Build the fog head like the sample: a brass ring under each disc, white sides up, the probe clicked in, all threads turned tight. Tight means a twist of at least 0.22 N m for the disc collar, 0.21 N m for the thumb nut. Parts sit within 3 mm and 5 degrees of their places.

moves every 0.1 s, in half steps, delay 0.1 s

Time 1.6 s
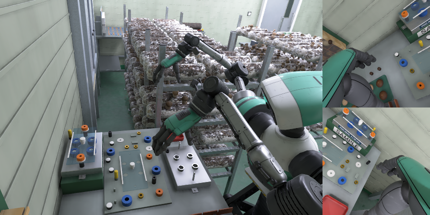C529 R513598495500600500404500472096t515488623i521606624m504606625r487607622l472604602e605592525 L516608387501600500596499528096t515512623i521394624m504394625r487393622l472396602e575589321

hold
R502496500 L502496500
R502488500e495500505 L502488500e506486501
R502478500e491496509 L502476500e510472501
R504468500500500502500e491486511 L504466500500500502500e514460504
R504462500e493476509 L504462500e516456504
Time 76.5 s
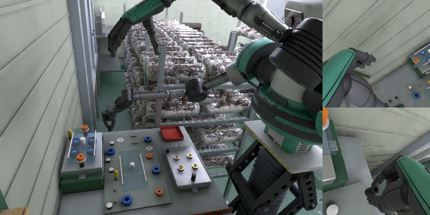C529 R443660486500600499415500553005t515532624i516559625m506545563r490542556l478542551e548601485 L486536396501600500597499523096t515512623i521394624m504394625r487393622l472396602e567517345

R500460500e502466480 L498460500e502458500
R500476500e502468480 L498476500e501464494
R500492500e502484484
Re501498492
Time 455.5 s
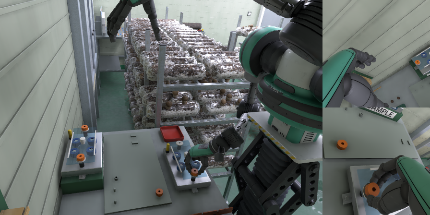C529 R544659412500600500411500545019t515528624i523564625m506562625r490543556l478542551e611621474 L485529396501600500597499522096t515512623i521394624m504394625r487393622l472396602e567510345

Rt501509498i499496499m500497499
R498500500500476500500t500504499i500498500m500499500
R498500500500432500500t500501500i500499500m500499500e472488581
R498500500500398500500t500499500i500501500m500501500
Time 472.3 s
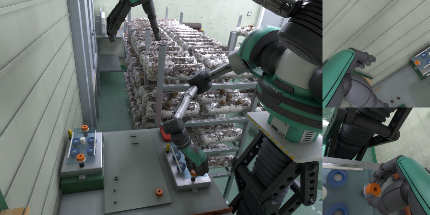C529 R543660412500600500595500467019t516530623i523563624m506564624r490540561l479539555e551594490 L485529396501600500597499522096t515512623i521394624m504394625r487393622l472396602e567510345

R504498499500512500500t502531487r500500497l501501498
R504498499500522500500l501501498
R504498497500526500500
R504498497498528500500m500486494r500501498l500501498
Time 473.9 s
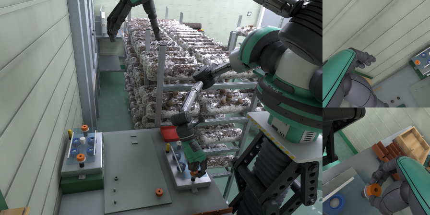C529 R544660412500600500556501417017t510530623i524560624m507565624r490543556l478542551e560594505 L486529396501600500597499522096t515512623i521394624m504394625r487393622l472396602e567510345

R499498496500510500500
R499498496500512500500t514532486
R499498496500512500500
R500498496500510500500
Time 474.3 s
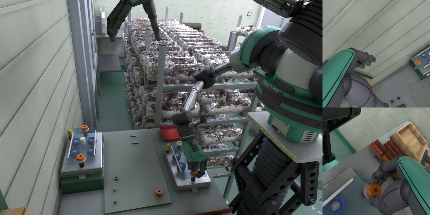C529 R544660412500600501551500414017t512530623i524560624m507565624r490543556l478542551e560594506 L486529396501600500597499522096t515512623i521394624m504394625r487393622l472396602e567510345

R499498496500510500500
R499498496498512500500t513532486i497490496
R499498496498512502500
R499498496500512502500
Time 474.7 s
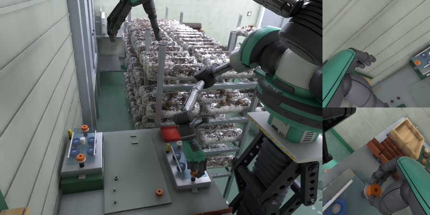C529 R544660412500600500545500411017t514530623i523560624m507565624r490543556l478542551e562594507 L486529396501600500597499522096t515512623i521394624m504394625r487393622l472396602e567510345

R499498496500512500500
R499498496500512500500
R499498496500512500500
R499498496500512500500
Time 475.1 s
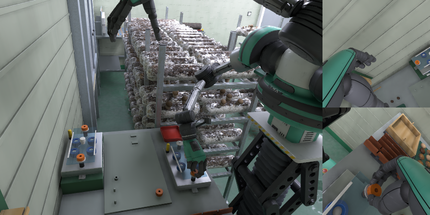C529 R544660412500600501539501408017t513530623i523560624m507565624r490543556l478542551e562593508 L486529396501600500597499522096t515512623i521394624m504394625r487393622l472396602e567510345

R497498496498512500500t513532485
R500500498500500500500
hold
hold
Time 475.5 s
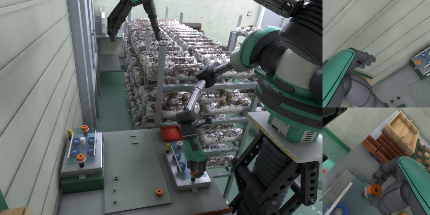C529 R544660412500600501539501408017t515530623i523560624m507565624r490543556l478542551e563593508 L485529396501600500597499522096t515512623i521394624m504394625r487393622l472396602e567510345

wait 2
Rt510527489i499491497m499486494
Rt504512497i499496499m499494498
R500498498t500499500i500501500m500501500
Rt500499500
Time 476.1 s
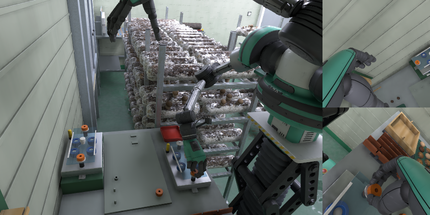C529 R545660412501600501539501408019t514529624i523560624m506565625r490543556l478542551e563593508 L485529396501600500597499522096t515512623i521394624m504394625r487393622l472396602e567510345

Rt501499500i500502500m500502500
Rt501499500i500503500m500502500
R500500500500500500500t501496499i500505500m500504500
Rt501493500i500509501m500506501r500497503l500499501
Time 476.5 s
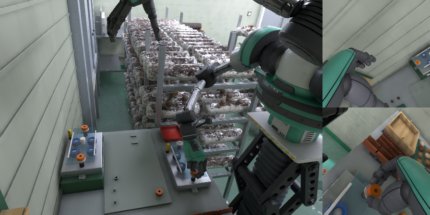C529 R544660412500600501538501408027t515525623i523565624m506569625r490543556l478542551e563593508 L485529396501600500597499522096t515512623i521394624m504394625r487393622l472396602e567510345

Rm500504500r500498506l501498505
Rt500497501i501505501m500502500r500499505l500498504
Ri501503500m500501500r500500503l501498506
Rr500500502
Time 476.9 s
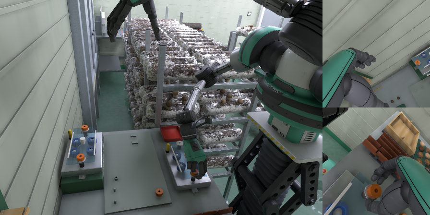C529 R545660412500600501538501408037t515521624i524572625m506572625r490541561l478540556e563593508 L486529396501600500597499522096t515512623i521394624m504394625r487393622l472396602e567510345

R500498500i500501500r500500502l501500504
R498486500500510500500r500500502l500500502
R492474497500524500500r500500502
R473472489500534500500r500500502
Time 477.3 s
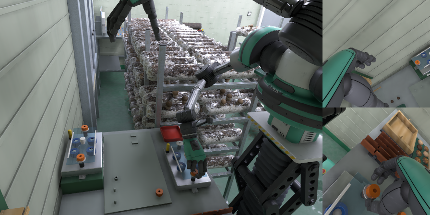C529 R543657412501600501528501404037t515521624i524573625m506573625r490540564l479539559e563593509 L485529396501600500597499522096t515512623i521394624m504394625r487393622l472396602e567510345

R450482478500538500500r500500502
R424496466500540500500
R408512460500540500500
R403526458500542502500
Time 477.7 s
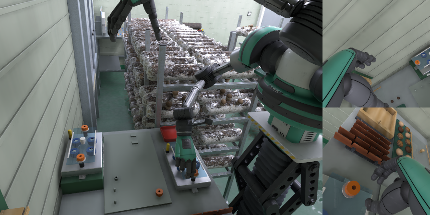C529 R530656406501600501503501400037t515521624i524573625m506573625r490540566l479539559e561595504 L486529396501600500597499522096t515512623i521394624m504394625r487393622l472396602e567510345

R405536458500542502500
R418542464500540502500
R433542469498540502500
R454540480498538502500
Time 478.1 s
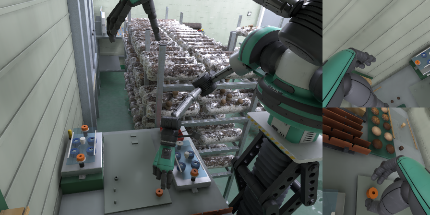C529 R511665398501600500470500404037t515521624i524573625m506573625r490540566l479539559e558600493 L485529396501600500597499522096t515512623i521394624m504394625r487393622l472396602e567510345

R473536489500534502500
R488524497500524502500
hold
R502502500
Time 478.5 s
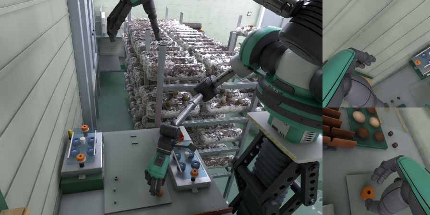C529 R509669397501600499458500409037t515521624i524573625m506573625r490540566l479539559e560604489 L486529396501600500597499522096t515512623i521394624m504394625r487393622l472396602e567510345

hold
hold
hold
R500510500502498502500
R500522502
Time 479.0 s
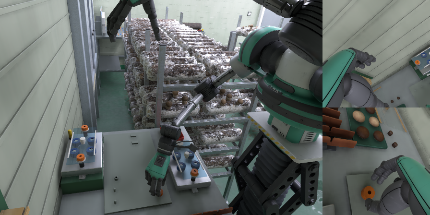C529 R509670397500600500458500409037t515521624i524573625m506573625r490540566l479539559e561604489 L485529396501600500597499522096t515512623i521394624m504394625r487393622l472396602e567510345

R500524500
R500520500
hold
hold
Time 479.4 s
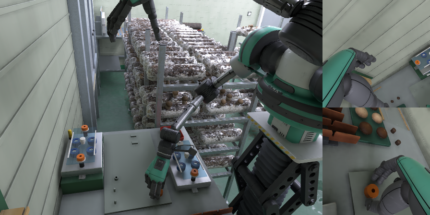C529 R509674397499600500459500409037t515521624i524573625m506573625r490540566l479539559e561605488 L485529396501600500597499522096t515512623i521394624m504394625r487393622l472396602e567510345

R500500500
hold
Rt500503500i500498500m500498500
Rt500505500i500496500m500495500
Rt500505500i500496500
Rt500504500i500496500m500495500
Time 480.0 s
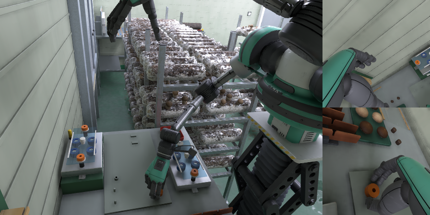C529 R509674397499600500459500409029t515525624i524569625m506569625r490540566l479539559e561605488 L485529396501600500597499522096t515512623i521394624m504394625r487393622l472396602e567510345

Rt500504500i500496500m500495500
Rt500504500i500496500m500495500
Rt500504500i500496500m500495500
Rt500499500i500495500m499500500
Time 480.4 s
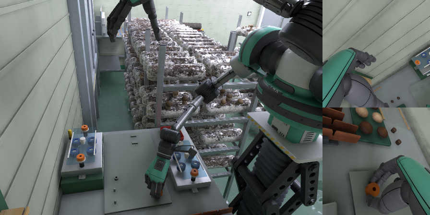C529 R509674397499600500459500409022t515528625i524565625m506564626r490540566l479539559e561605488 L485529396501600500597499522096t515512623i521394624m504394625r487393622l472396602e567510345

Rt500504499i500499500m500499499
Rt500510497i499498499m500496498r500500498l500500498
Rt501515496i499496498m500494498r500500497l501500497
Rt501510498i499496499m500496499
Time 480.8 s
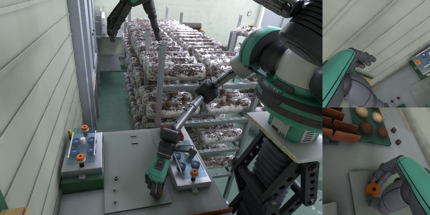C529 R509674397499600500459500409020t515529624i524565625m506564625r490540564l479539558e561605488 L485529396501600500597499522096t515512623i521394624m504394625r487393622l472396602e567510345

R502498500500502500500i499495499m500495499r500500497l501501497
R502492500500514500500t501509498m500495498r500500497
R502484502500528500500m500494498l500500498
R503470506500538498500t501510497r500500497l500500498
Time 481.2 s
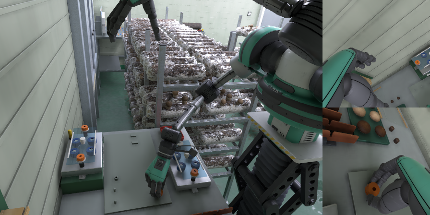C529 R509672397500600500447500415020t516529624i523565625m506563625r490540561l479540555e563606488 L485529396501600500597499522096t515512623i521394624m504394625r487393622l472396602e567510345

R506456515500542500500t501511497i500494498l500500498
R512450536500542500500r500501497l500501498
R521452557500540500500t501513496i499493498m499494497l500501498
R527460572500540500500t501514496m499493497e541494558
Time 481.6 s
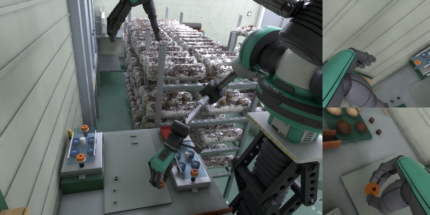C529 R512662406500600500424500435020t516529624i524565625m506563625r490541557l478541552e570608495 L485529396501600500597499522096t515512623i521394624m504394625r487393622l472396602e567510345

R530466580500540498500r500501499l500501499
R532472585500542498500m500494498
R533478587502542498500
R535484589502540498500r499501499
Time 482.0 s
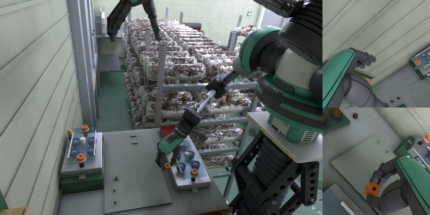C529 R519657423500600500408500460020t516529624i524565625m506563625r490542557l478541551e580605507 L485529396501600500597499522096t515512623i521394624m504394625r487393622l472396602e567510345

R533486589500540498500
R533490589500540498500
R535492589502540498500
R535496589502540498500e538456549
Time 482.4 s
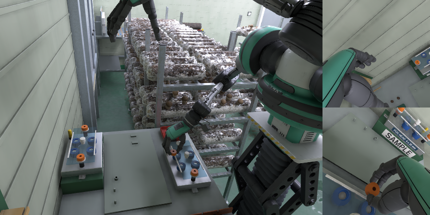C529 R526654442500600500401500488020t516529624i524565625m506563625r490542556l478541551e591599519 L486529396501600500597499522096t515512623i521394624m504394625r487393622l472396602e567510345

R533498587500542498500e534454547
R530502578500542498500e530462536
R526506566502542498500
R518508551502540498500
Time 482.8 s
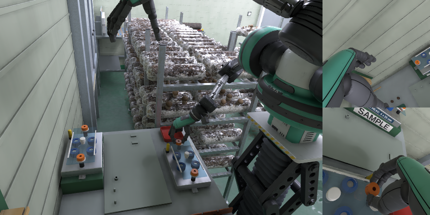C529 R531654456500600499401500515020t516529624i524565625m506563625r490542556l478541551e597591526 L486529396501600500597499522096t515512623i521394624m504394625r487393622l472396602e567511345

R512510534500538498500
R508508517500524498500
hold
R500500500502502500500
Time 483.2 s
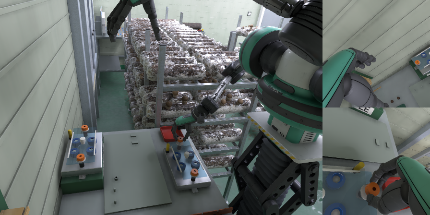C529 R533655460500600499405500532020t516529624i524565625m506563625r490542556l478541551e601593525 L486529396501600500597499522096t515512623i521394624m504394625r487393622l472396602e567510345

R500500500
hold
Rt500513496r500501499
Re524516487
R498498498e550534472
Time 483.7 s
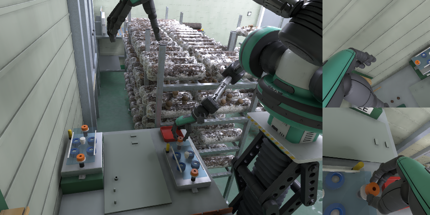C529 R532655460500600500405500532019t515530624i524565625m506563625r490543556l478541551e602594524 L485529396501600500597499522096t515512623i521394624m504394625r487393622l472396602e567510345

Re564542460
Re566542452
R500500502e567540446
Re566538440
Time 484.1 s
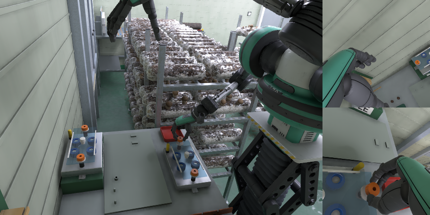C529 R533655460501600500405501532019t515530624i524565625m506563625r490543556l478541551e616603514 L486529396501600500597499522096t515512623i521394624m504394625r487393622l472396602e567510345

Re563534433
R500498500e560530427
Re556526422
Re551524418
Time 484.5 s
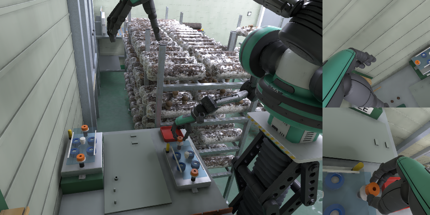C529 R533655460501600500405501532019t515530624i524565625m506563625r490543556l478541551e628609499 L485529396501600500597499522096t515512623i521394624m504394625r487393622l472396602e567510345

R500500500e545518417
Re529510443
hold
hold
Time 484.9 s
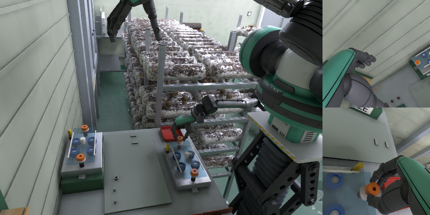C529 R533655460501600500405501532020t515530624i524565625m506563625r490543556l478541551e634612488 L486529396501600500597499522096t515512623i521394624m504394625r487393622l472396602e567510345

hold
R500502500
R502506500e499498512
R502508500e496498516
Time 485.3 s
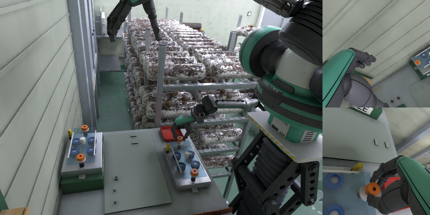C529 R533656460501600500405501532020t515530624i524565625m506563625r490543556l478541551e634611488 L485529396501600500597499522096t515512623i521394624m504394625r487393622l472396602e567510345

R502508500e499498512
R500508500
R500506500
R500504500
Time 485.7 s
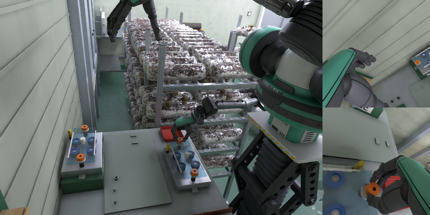C529 R533658461501600500405501532020t515530624i524565625m506563625r490543556l478541551e633611490 L486529396501600500597499522096t515512623i521394624m504394625r487393622l472396602e567510345

R500504498
hold
R498502500
R498504500
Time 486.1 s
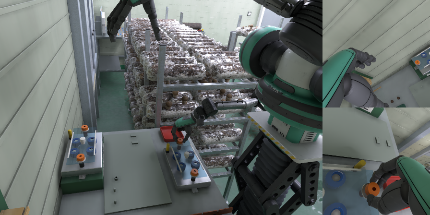C529 R533659460500600500405500532019t515529624i523564625m506562624r490543556l478541551e633611490 L486529396501600500597499522096t515512623i521394624m504394625r487393622l472396602e567510345

R500506500
R500500500
hold
hold
R500500500
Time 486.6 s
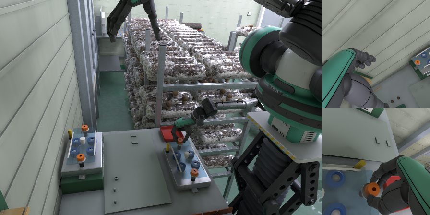C529 R533658460501600500405501532019t515529624i524564625m506562625r490543556l478541551e633611490 L486529396501600500597499522096t515512623i521394624m504394625r487393622l472396602e567510345

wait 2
R500500500500546500500e476516483
R502500500498586500500e449530471
R500500500500570500500e457524476
R500500500
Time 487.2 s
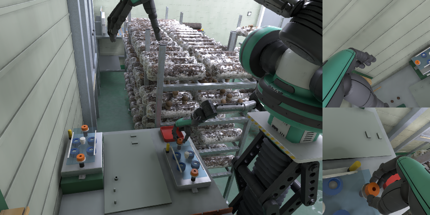C529 R533658460500600499423500564019t515529624i524564625m506562625r490543556l478541551e627615486 L486529396501600500597499522096t515512623i521394624m504394625r487393622l472396602e567510345

Rt503514496
hold
hold
hold
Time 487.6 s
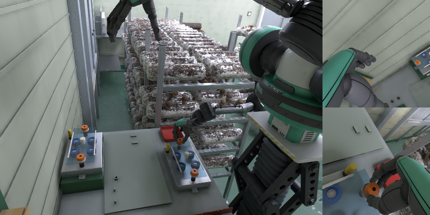C529 R533658460500600500426500568019t515529624i524564625m506562625r490543556l478541551e626615486 L486529396501600500597499522096t515512623i521394624m504394625r487393622l472396602e567510345

hold
hold
hold
R498502502500454500500t501510498i499495499m500496499
R498502500500408500500t500504500i500498500m500499500e502446627
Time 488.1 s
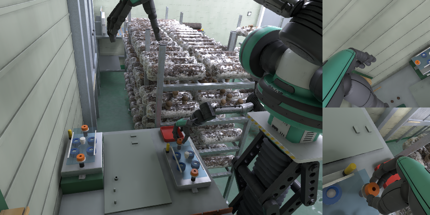C529 R533658460500600500414500551020t516528624i523564625m506562624r490543556l478541551e627614490 L486529396501600500597499522096t515512623i521394624m504394625r487393622l472396602e567510345

R500502500500386500500t499500500i500501500m500501500
R500504498500382500500t500499500i500502500m500502500
R502504498498382500500t500498500i500502500m500502500e422378654
R502502496498384500500t500498500i500502500m500503500e405374627
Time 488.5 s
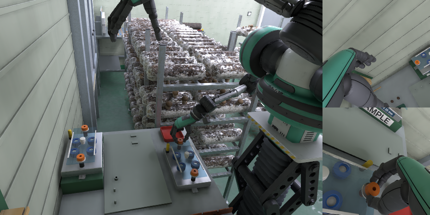C529 R533659461501600501404501471024t515527625i524567625m506564625r490543556l478541551e619595521 L486529397501600500597499522096t515512623i521394624m504394625r487393622l472396602e567510345

R502500496498394500500t500497500i500503500m500504500e404390587
R502498496498404500500e402404556
R502498496498412502500i500501500e388404538
R500498498498420502500m500502500r500498502l500499502e391414521
